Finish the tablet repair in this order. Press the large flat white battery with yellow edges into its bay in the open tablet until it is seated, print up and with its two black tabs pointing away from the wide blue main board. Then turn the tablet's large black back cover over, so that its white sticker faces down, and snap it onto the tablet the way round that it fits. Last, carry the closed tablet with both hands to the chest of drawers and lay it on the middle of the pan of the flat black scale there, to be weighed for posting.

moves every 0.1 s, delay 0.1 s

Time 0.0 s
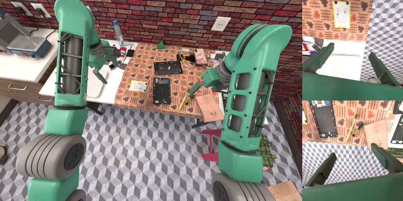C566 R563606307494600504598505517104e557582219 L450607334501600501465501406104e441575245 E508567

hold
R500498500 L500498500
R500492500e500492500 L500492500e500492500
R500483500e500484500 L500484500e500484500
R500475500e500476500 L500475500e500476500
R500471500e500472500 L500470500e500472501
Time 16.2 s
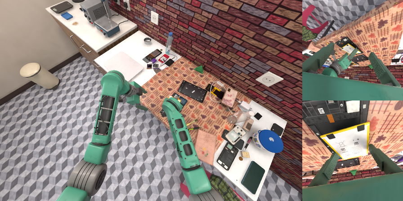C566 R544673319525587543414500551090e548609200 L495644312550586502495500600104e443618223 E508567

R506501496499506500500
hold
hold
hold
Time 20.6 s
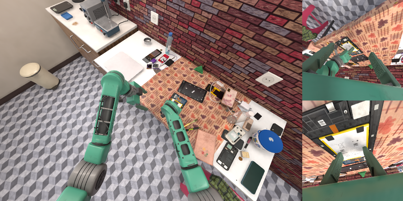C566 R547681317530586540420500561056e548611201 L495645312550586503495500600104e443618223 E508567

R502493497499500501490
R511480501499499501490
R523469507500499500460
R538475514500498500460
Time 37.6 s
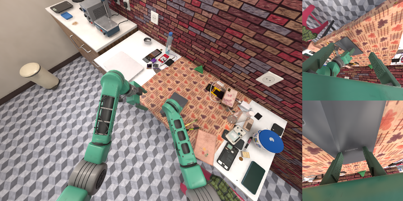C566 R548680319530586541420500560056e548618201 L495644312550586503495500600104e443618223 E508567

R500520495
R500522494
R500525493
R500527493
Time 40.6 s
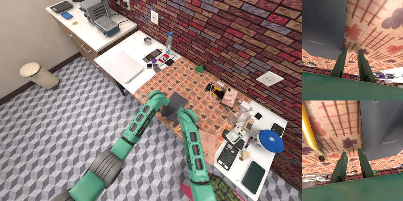C566 R567682305530587540421500561030e553620186 L530682333531586540421500561030e459620229 E508567

hold
hold
hold
R499500501 L501501499
R497500503 L503501497
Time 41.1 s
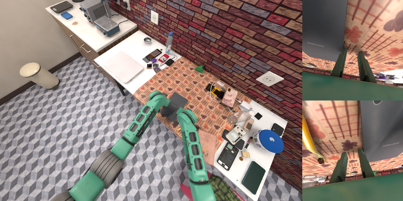C566 R567683305530587540421500561030e553620185 L530683333531586540420500561030e459620229 E508567

R495500504 L505501495
R494500504 L507501495
R493500505 L508501494
hold
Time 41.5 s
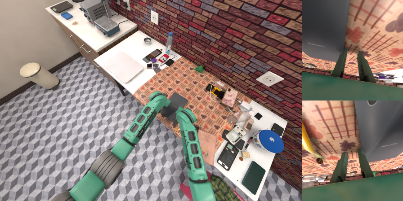C566 R566683306531587539421501561028e552620186 L531683332530586541420499560028e459620228 E508567

R494500504 L506501495
R495500503
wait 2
R495493504 L506494495
R495485503 L506486495
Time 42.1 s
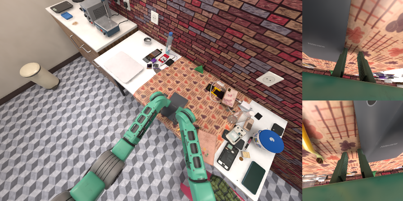C566 R566683306532587539421501561028e552620187 L531683332529586541420499560028e459620228 E508567

R494474504 L506474495
R492466503 L504467495
R485462496 L497464488
R476463486 L489466478
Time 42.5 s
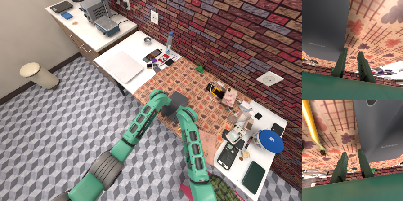C566 R566675305532587538421502561028e552619186 L530674331529586541420498560028e459620227 E508567

R468466476 L480470467
R463469470 L476471462
R462470469 L474472461
R462471470 L475473462
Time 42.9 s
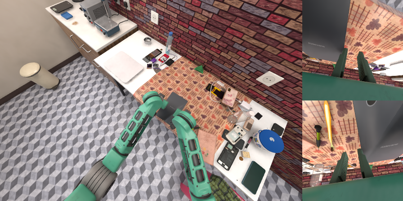C566 R556663294532587538421502561028e553617179 L521663321529586541420498560028e452622218 E508567

R462470470 L474473462
R463471470 L475474462
R467475474 L479477466
R473480481 L485482473
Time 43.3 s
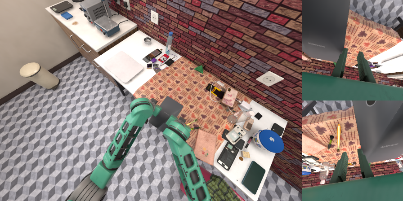C566 R546655283532586539421502561028e556614170 L511654309529586541420498560028e443624206 E508567

R481486490 L493488483
R487490498 L500493491
R491495502
L506498496
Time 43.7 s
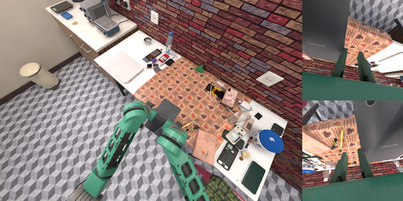C566 R540650277532587538421502561028e558612167 L505650303529586541420498560028e439624200 E508567

hold
hold
hold
E505493
E521472
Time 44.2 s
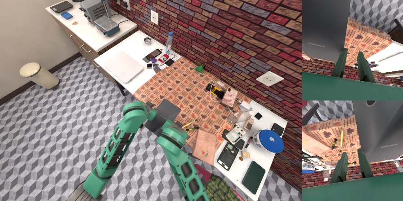C566 R540650276532587538421503561028e558612167 L504650303529586541420498560028e439624200 E508567

E541446
E554430
E549436
R494496505
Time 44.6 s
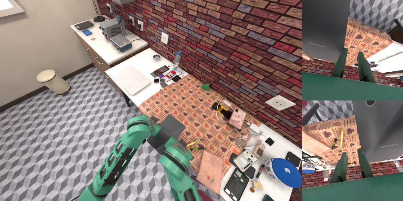C557 R544653269537587534429503570028e549614158 L513652299534587537428498569028e435627205 E515557

hold
hold
Re499506504
hold
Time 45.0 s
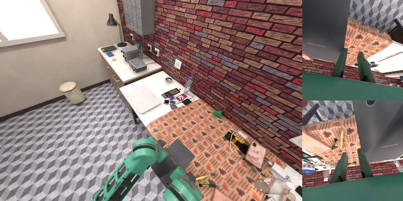C549 R548655262540587530437503578028e541617152 L520655296537587534436498576028e433629210 E521549

Re499507504
hold
hold
B500501500
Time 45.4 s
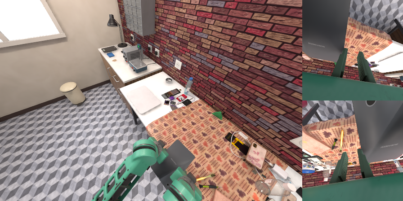C549 R548655262540587529437503578028e540618152 L520655296537587533436498577028e433629211 E522549

B501504499
B503508499
B505513498
B507517497
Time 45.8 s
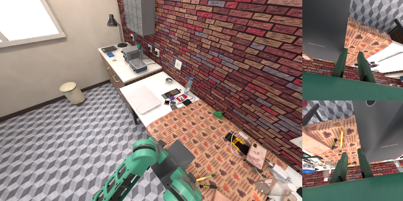C549 R548655262540587529437503578028e540618152 L520655295537587533436498577028e433629211 E521549

B509522496
B510526496
B512530495
B514534495
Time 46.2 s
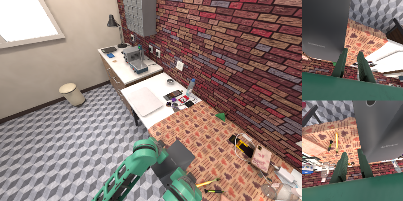C549 R548655262540587529437503578028e539618153 L520655295537587533436498577028e431629212 E521549

B515538494
B517542493
B518546492
B520549492
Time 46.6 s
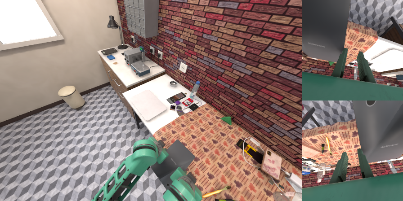C549 R548655262540587530437503578028e538618154 L520655296537586533436498577028e431629213 E521549

B521552492
B522555491
B523558490
B525561490
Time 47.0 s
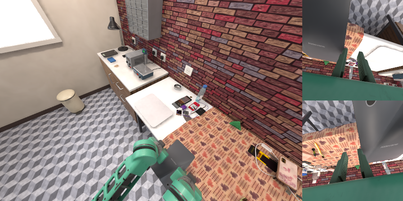C549 R548655262540587530437503578028e540618152 L520655296537587534436498577028e433629211 E522549

B526564490
B527566490
B527567489
B528570488
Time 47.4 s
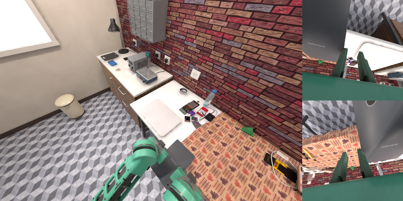C549 R548655262540587530437502578028e540618152 L520655296537587534436498577028e433629210 E522549

B528570488
B529572488
B530573489
B530573489
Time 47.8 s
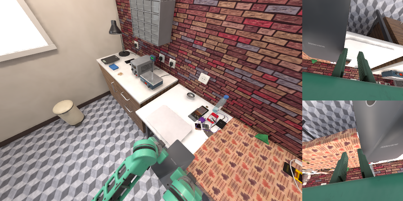C549 R548655262540587530437503578028e540618152 L520655296537587533436498577028e433629211 E522549

L506498496 B530573488
B529573488
B530574488
B530573488
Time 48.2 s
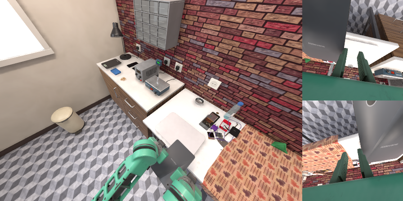C549 R548655262540587530437503578028e540618152 L520655296537587533436498577028e433629211 E522549

B529572488
B528570488
B528569489
B527567489
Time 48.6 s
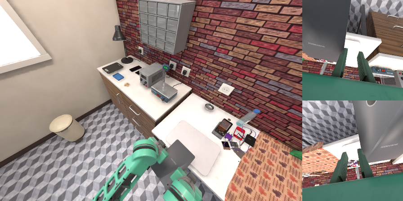C549 R548655262540587530437502578028e537618154 L520655296537586533436498577028e430629213 E522549

B527567489
B526563490
B525562490
B523558491
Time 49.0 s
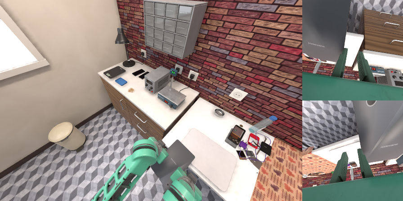C549 R548655262540587530437502578028e540618152 L520655296537587533436498577028e433629211 E522549

B523556491
B522554491
B520550492
B518546493
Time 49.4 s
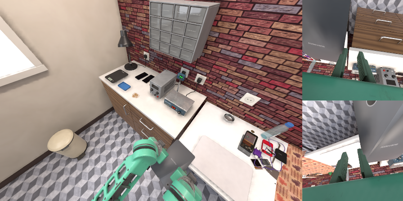C549 R548655262540587530437503578028e538618154 L520655296537587533436498577028e431629213 E522549

B517542493
B515538493
B514534494
B512530495
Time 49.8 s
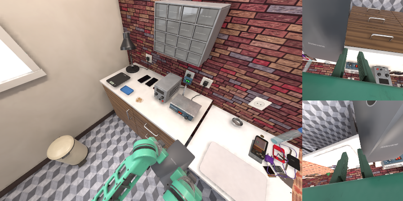C549 R548655262540587530437503578028e539618153 L520655296537587533436498577028e431629212 E522549

B511527496
B509523497
B507518497
B505513498
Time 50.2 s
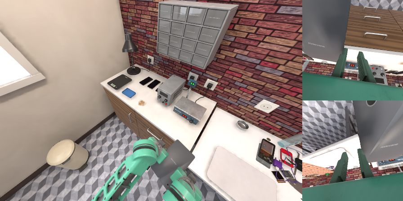C549 R548655262540587530437502578028e540618152 L520655296537587533436498577028e433629211 E522549

B503509498
hold
hold
hold
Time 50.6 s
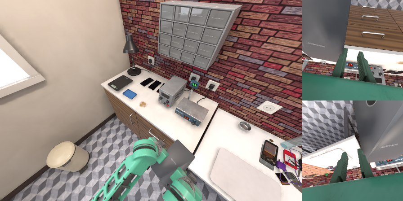C549 R548655262540587530437502578028e540618152 L520655296537587533436498577028e433629211 E522549

hold
hold
hold
hold
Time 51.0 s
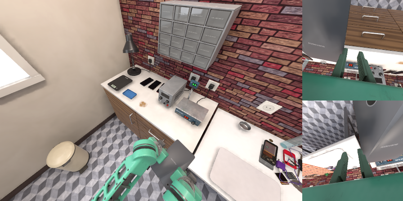C549 R548655262540587530437503578028e540618152 L520655296537587533436498577028e433629211 E522549

B501501500
B502505499
B504512498
B507519498
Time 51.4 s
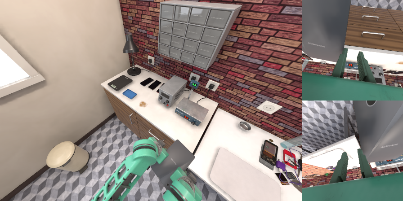C549 R548655262540587530437503578028e540618152 L520655296538587533436498577028e433629211 E521549

B510525497
B512530496
B515535495
B517540495
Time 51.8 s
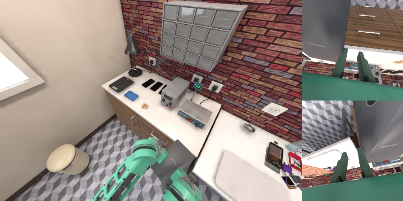C549 R548655262540587530437503578028e540618152 L520655296537587533436498577028e433629211 E521549

B518545495
B520550494
B522554493
B524558492
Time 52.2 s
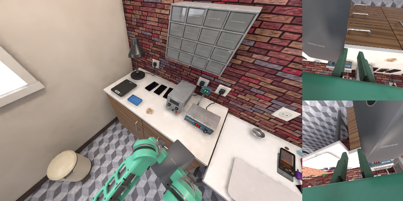C549 R548655262540587530437502578028e540618152 L520655296537587533436498577028e433629211 E521549

B525562492
B526564492
B528567491
B529569491
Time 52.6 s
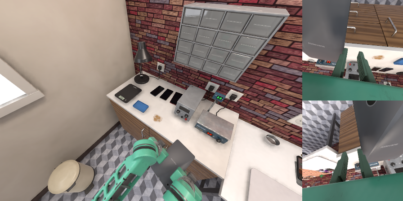C549 R548655262540587530437503578028e540618152 L520655296537587533436498577028e433629211 E522549

B529571491
B529571491
B530572491
B530572491
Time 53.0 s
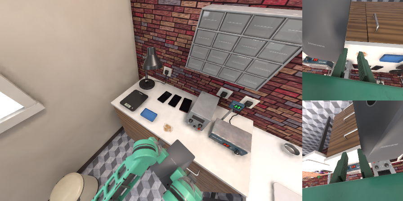C549 R548655262540587530437502578028e540618152 L520655296537587533436498577028e433629211 E522549

B529571491
B528569491
B528568491
B527567491
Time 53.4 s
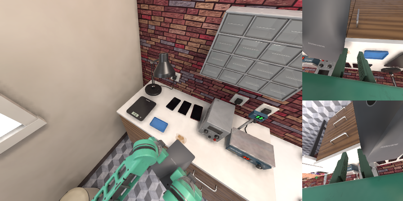C549 R548655262540587530437502578028e540618152 L520655296537587533436498577028e433629211 E522549

B526564492
B525560492
B524557493
B522553493
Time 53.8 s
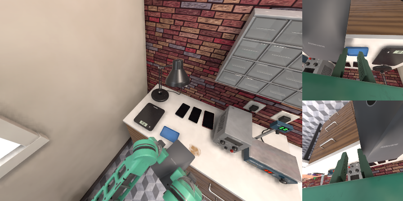C549 R548655262540587530437502578028e541618152 L520655296537587533436498577028e433629211 E522549

B519548494
B518544494
B516539495
B513533496
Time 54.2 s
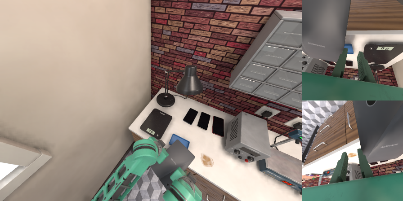C549 R548655262540587530437503578028e540618152 L520655296537587533436498577028e433629211 E522549

B509529497
B505523497
B503517498
B502510498
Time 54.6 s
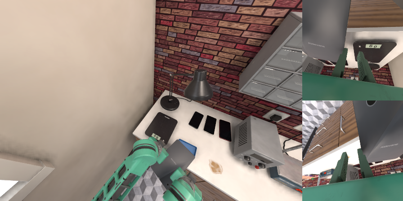C549 R548655262540587530437502578028e540618152 L520655296537587533436498577028e433629211 E522549

hold
hold
hold
hold
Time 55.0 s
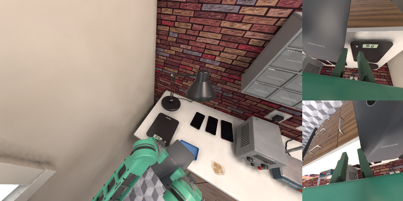C549 R548655262540587530437503578028e540618152 L520655296537586533436498577028e433629211 E522549

hold
hold
hold
R494498516 L505500506
